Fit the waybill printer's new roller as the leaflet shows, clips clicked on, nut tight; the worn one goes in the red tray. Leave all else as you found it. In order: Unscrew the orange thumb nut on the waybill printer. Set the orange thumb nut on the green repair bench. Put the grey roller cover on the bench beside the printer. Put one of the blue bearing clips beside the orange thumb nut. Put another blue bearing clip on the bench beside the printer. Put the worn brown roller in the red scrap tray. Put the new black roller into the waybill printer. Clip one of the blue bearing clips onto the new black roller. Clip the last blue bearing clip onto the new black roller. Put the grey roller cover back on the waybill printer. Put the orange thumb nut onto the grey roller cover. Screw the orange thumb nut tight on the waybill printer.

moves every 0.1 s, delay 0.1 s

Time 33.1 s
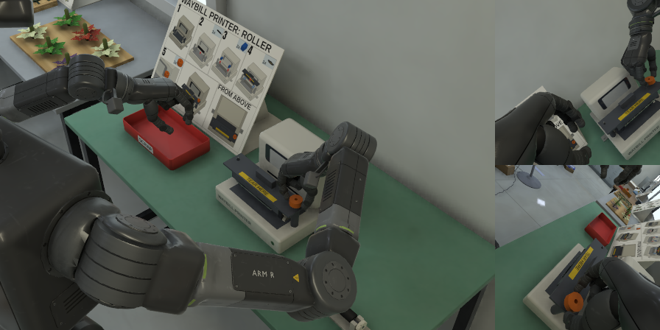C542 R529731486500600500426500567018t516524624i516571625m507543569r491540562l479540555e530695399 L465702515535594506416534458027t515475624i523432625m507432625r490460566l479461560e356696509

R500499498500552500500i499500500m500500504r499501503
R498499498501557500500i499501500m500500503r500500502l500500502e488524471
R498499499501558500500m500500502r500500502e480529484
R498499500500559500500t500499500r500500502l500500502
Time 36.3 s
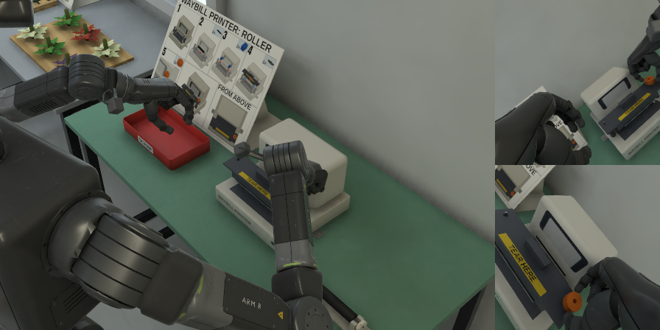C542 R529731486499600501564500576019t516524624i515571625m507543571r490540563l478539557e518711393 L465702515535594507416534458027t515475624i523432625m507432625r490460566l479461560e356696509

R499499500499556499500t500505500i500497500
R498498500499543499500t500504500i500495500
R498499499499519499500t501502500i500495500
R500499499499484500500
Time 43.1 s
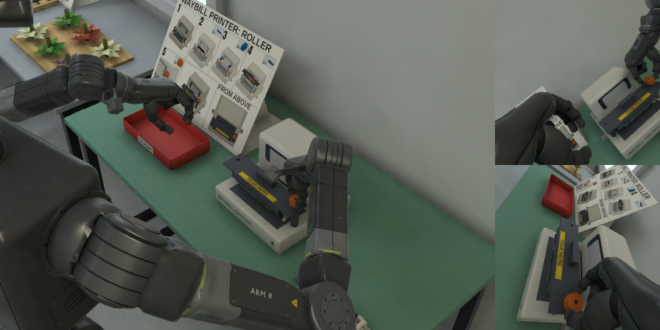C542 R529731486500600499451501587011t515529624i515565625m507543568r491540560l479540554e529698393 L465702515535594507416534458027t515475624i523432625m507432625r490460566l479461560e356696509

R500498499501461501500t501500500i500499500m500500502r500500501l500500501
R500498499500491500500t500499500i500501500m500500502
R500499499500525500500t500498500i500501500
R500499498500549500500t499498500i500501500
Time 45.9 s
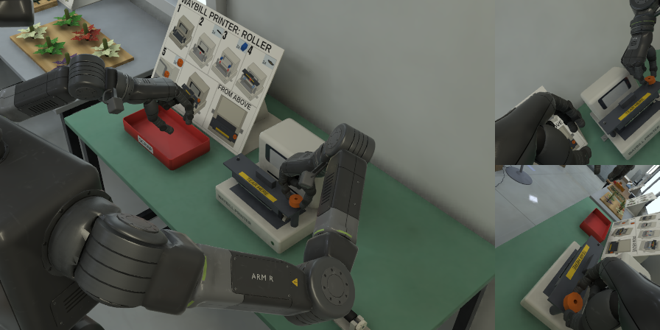C542 R529731486500600500434500576013t516527624i516567625m506543567r490540560l478540555e529697397 L465702515535594506416534458027t515475624i523432625m507432625r490460566l479461560e356696509

R499499498500556500500t500498500i500502500e494518468
R499499499501558500500t500497500i500501500
R499499500501559500500t500498500
R499499501500558500500
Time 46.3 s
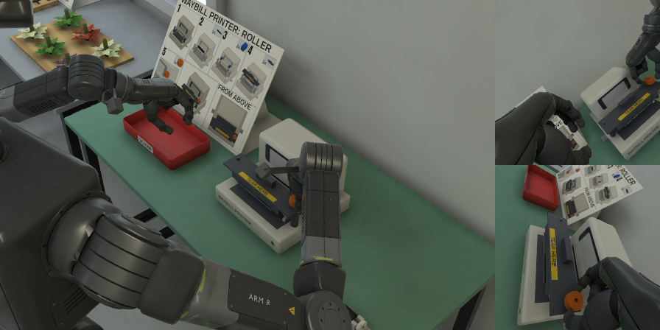C542 R529731486500600500507500600017t515525624i516570625m506543568r490540561l478540555e526704387 L465702515535594507416534458027t515475624i523432625m507432625r490460566l479461560e356696509

R499499501500559500500
R499499500500561500500t500502500i499498500m500500506r500500506l501499505
R499499500499561500500t500504500i499497500
R499499500499557500500i499496500m500501505
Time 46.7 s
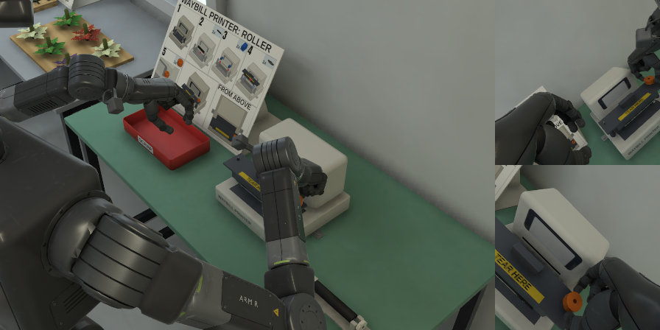C542 R529731486499600501577500563015t515526624i515568625m506543572r490540565l479539559e516712396 L465702515535594507416534458027t515475624i523432625m507432625r490460566l479461560e356696509

R499499500499544499500i500496500m500501502l500500501
R498499500499523499500t501503499i500496499
R499499500499488500500t502511498i501489497m500500497r500500497l500500498
R499500499499458500500t503518495i502483494l501500497
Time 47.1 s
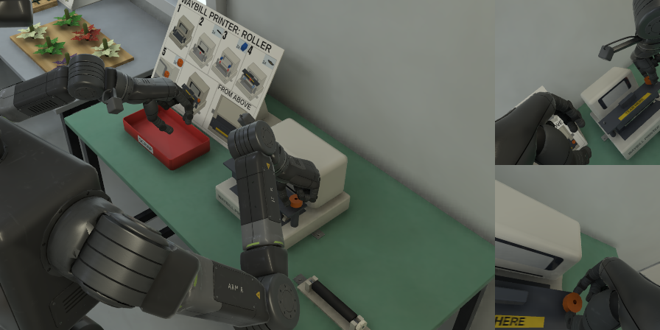C542 R529731486500600501594500535013t513527624i515566625m506544574r490540566l479539560e511713404 L465702515535594506416534458027t515475624i523432625m507432625r490460566l479461560e356696509

R500499498499442500500t503519495i503482494m500500497r500500497
R499499498500440500500t501516496i502486496m500500497r500500497l501501497
R499499499500439500500t500517495i503484495m500500497r500500497
R499499499500439501500m500500497r500500497l500500498
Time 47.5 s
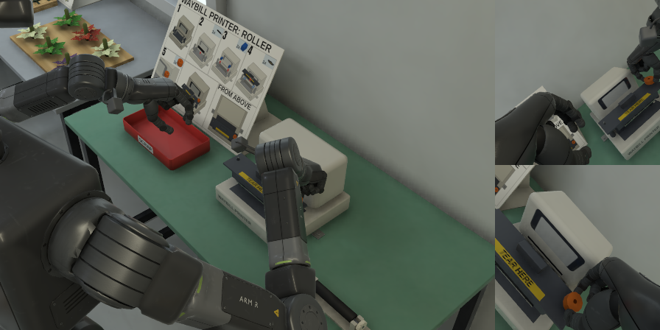C542 R529731486501600499539500592011t516529624i515566625m506544569r490540562l479540556e522708390 L465702515535594507416534458027t515475624i523432625m507432625r490460566l479461560e356696509

R499499499500440501500t499516495i503483494m500500497r500500497l500500498
R499499499501442501500i503482494m500500497l500500498
R499499499501441501500m500500497r500501497l500501498
R499499499500441501500t500512497i502487496r500501499
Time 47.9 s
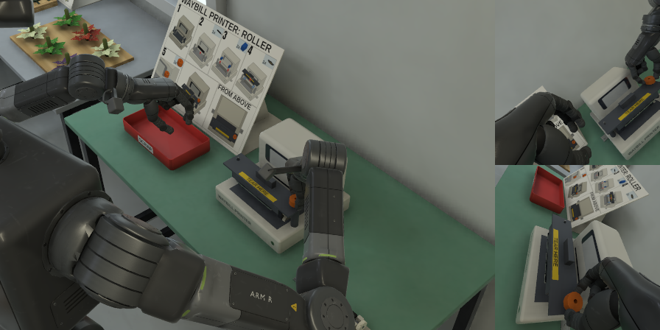C542 R529731486501600500460501592011t515529624i516566625m506544565r490540559l479540553e529699391 L465702515535594507416534458027t515475624i523432625m507432625r490460566l479461560e356696509

R499499499500454501500t500504499i500495499m500500501r500500501l500500501
R499498499500470501500t500499500i499500500m500500502
R499498499500486501500t500499500i500501500
R499499499500494500500t500498500i501502500
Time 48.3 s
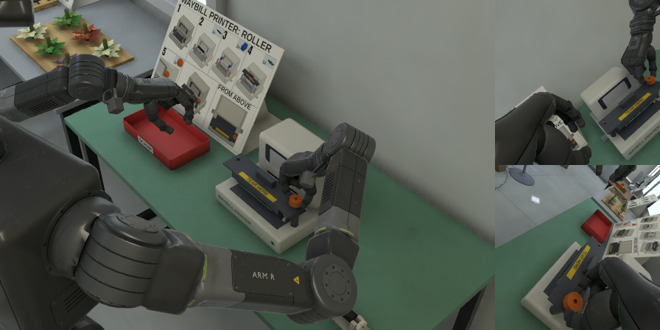C542 R529731486500600500423500564014t516527624i515568625m506544566r491540560l478540554e530694400 L465702515535594507416534458027t515475624i523432625m507432625r490460566l479461560e356696509

Rt500498500i501502500
R499499499500500500500t500496500i500503500
Rt500496500m500500502r500500502l500500501
R500499500500513500500m500500505r500500503l501499502
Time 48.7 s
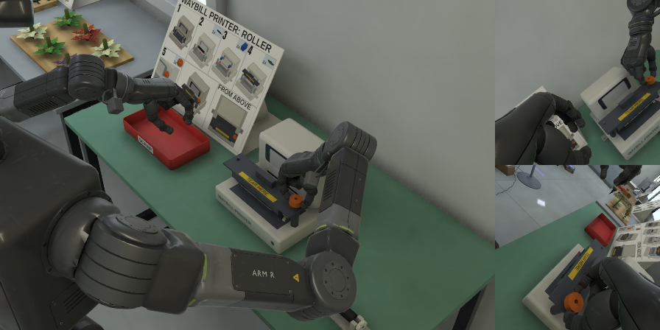C542 R529731486500600500422500563018t516524624i515571625m506544567r491540560l478540554e530694400 L465702515535594507416534458027t515475624i523432625m507432625r490460566l479461560e356696509

R500499500500535500500t500498500i500501500m500500506r500500504l500499504
R500499498500552500500i500501500r499501503l500499504
R499499498500557500500r499500503l500500503e489523470
R499498499500558500500t500499500m500500502r500500502e481528484
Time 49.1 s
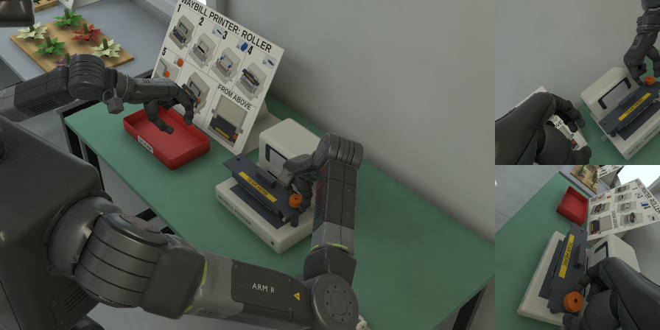C542 R529731486500600499471501596021t515522624i515572625m506544573r490540564l478539559e529700389 L465702515535594506416534458027t515475624i523432625m507432625r490460566l479461560e356696509

R498499500500560500500
R499499501500560499500r500500501
R499499501500561499500
R499499500500562499500t500504500i500496500
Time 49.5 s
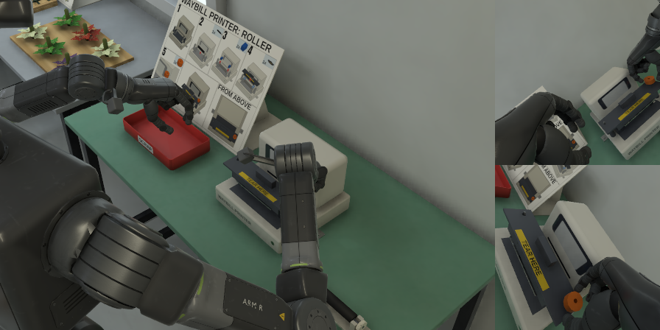C542 R529731486499600500551500586021t515522624i515572625m506543574r490540566l479539559e520710391 L465702515535594507416534458027t515475624i523432625m507432625r490460566l479461560e356696509

R499499499500561499500
R499499499499554499500i500496500
R499499500499539500500t500503500i500496500
R499499500499513500500i500496500
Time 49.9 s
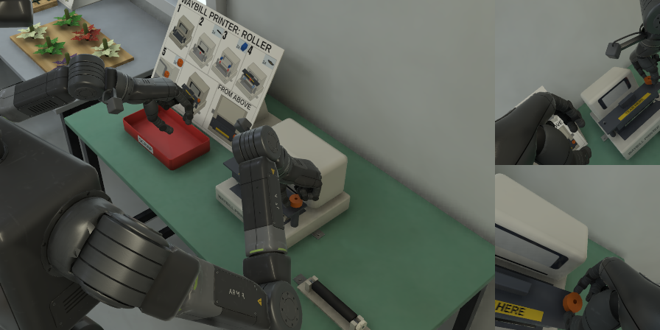C542 R529731486500600501595500532015t515526624i515568625m507543574r490540566l479539559e509714405 L465702515535594506416534458027t515475624i523432625m507432625r490460566l479461560e356696509

R500500499499478500500t500503500
R500500498499452500500t499500500i499500500
R500499497500441500500t500505499i501493498m500500499r500500499
R500499498500438500500t500513497i502485496m500500497r500500497l500500497
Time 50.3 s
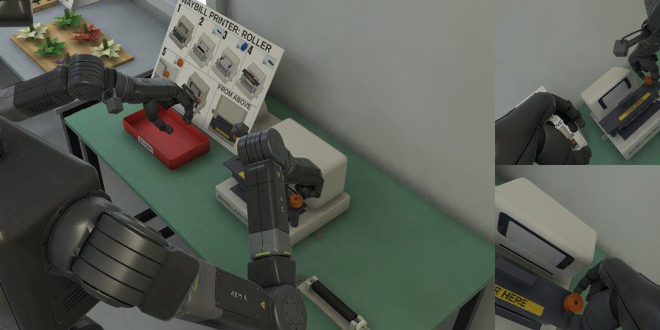C542 R529731486500600499561501579013t516527624i515566625m507543574r490540565l479539559e515713396 L465702515535594507416534458027t515475624i523432625m507432625r490460566l479461560e356696509

R500499499501438500500t500519494i503480493l501500497
R499499499501439501500t500517495m500500497r500500497
R499498499501441501500t500518495i503480494m500500497r500500497l501501498
R500498499501440501500t500517495m500500497l501501498
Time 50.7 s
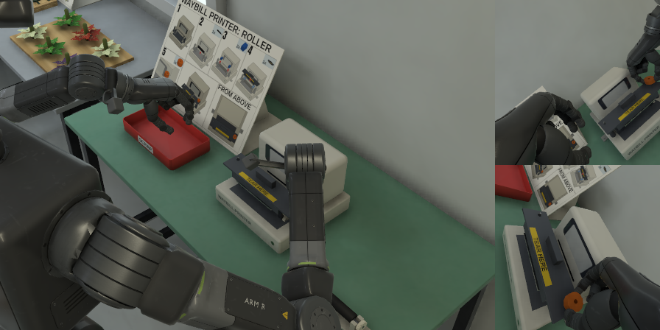C542 R529731486500600499494501600011t516529624i515565625m507544570r490540562l479539556e526704389 L465702515535594507416534458027t515475624i523432625m507432625r490460566l479461560e356696509

R500499499501439501500m500500497r500500497l500500498
R500498499501444501500t500511497i502488496m500500499r500500499l500500499
R499498499501459501500t500502499i501498499m500500501r500500501l500500501
R499498499500483500500t500499500i500501500m500500502
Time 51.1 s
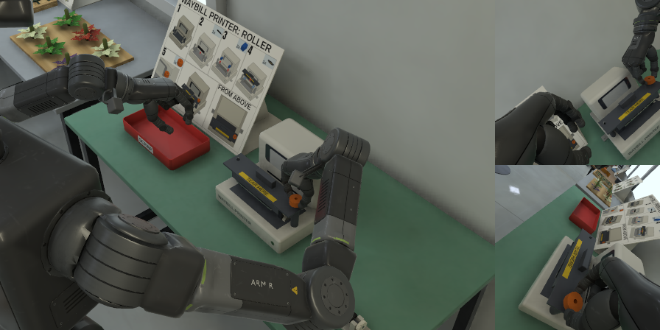C542 R529731486500600500427500568012t517528624i515566625m507544569r490540561l479540555e529696399 L465702515535594506416534458027t515475624i523432625m507432625r490460566l479461560e356696509

R499499499500519500500t499498500i500501500
R499499498500546500500t499498500i500501500
R499499498500557500500t500498500i500502500
R499498499500557500500t500497500i500503500e490518478
